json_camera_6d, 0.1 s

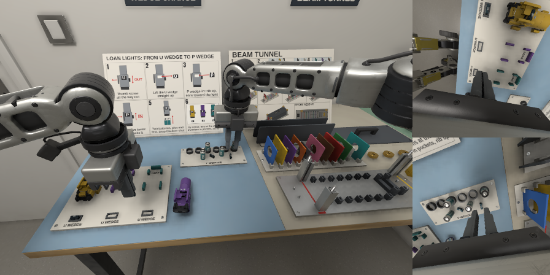R 79 20 536, 0 81 59, 100 -1 2, 14. L -166 112 375, 0 80 60, -5 -60 80, 2. Base. Camera 396, 0 -80 -59
{"right": {"position": [0.079, 0.020, 0.536], "rotation": [-0.024, -0.590, 0.807, 1.000, -0.013, 0.020], "gripper": 0.014}, "left": {"position": [-0.166, 0.112, 0.375], "rotation": [-0.999, 0.030, -0.040, -0.050, -0.599, 0.799], "gripper": 0.002}, "base": [0.000, 0.000, 0.000]}

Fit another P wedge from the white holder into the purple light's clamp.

{"right": {"position": [0.078, 0.020, 0.536], "rotation": [-0.024, -0.591, 0.807, 1.000, -0.014, 0.020], "gripper": 0.013}, "left": {"position": [-0.206, 0.127, 0.370], "rotation": [-0.997, 0.046, -0.061, -0.077, -0.598, 0.798], "gripper": 0.000}, "base": [0.000, 0.000, 0.000]}
